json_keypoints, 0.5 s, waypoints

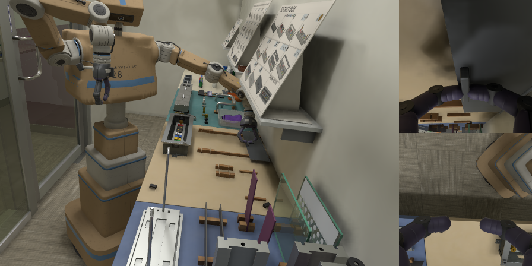R 345 -237 281, 1 -1 -100, -71 70 -1, 33, tips 0 -25 130, 0 24 131. L 551 468 18, 41 -42 -81, 71 71 -1, 3, tips 0 10 129, 0 -10 129. Base. Camera 1256 -679 627, -62 67 -40, 69 71 12
{"right": {"points": [344.5, -236.7, 401.2, 363.8, -256.0, 281.5, 326.5, -218.9, 281.0], "thumb": [0.0, -25.1, 130.5], "index": [0.0, 24.1, 130.8]}, "left": {"points": [501.4, 518.6, 114.8, 559.0, 476.4, 17.7, 542.7, 460.1, 17.8], "thumb": [0.0, 10.1, 128.8], "index": [0.0, -9.5, 128.7]}, "base": [0.0, 0.0, 0.000]}

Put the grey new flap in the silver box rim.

{"right": {"points": [344.8, -236.6, 401.1, 364.1, -255.9, 281.3, 326.8, -218.9, 280.9], "thumb": [0.0, -24.8, 130.6], "index": [0.0, 23.7, 130.8]}, "left": {"points": [487.1, 505.0, 132.9, 543.7, 461.9, 35.7, 529.5, 447.7, 35.8], "thumb": [0.0, -3.7, 119.3], "index": [0.0, 11.9, 114.5]}}
